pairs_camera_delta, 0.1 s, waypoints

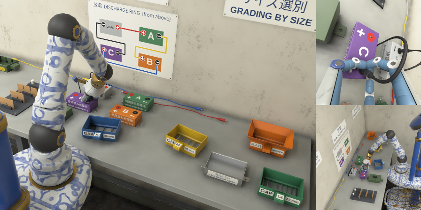R -320 -38 1485, -41 38 83, 59 -58 56, 0, tips 0 -11 133, 7 -1 134, -2 6 134. Base. Camera 1690, 6 -84 -54

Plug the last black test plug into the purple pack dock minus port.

position x=+0 y=+0 z=+0 rotation rx=-0.2 ry=+0.0 rz=+0.4 grip=+22 thumb thumb_x=+0 thumb_y=+20 thumb_z=-17 index index_x=-27 index_y=-11 index_z=-31 middle middle_x=+23 middle_y=-18 middle_z=-31 | base forward=+0 left=-1 turn_left=+0.0
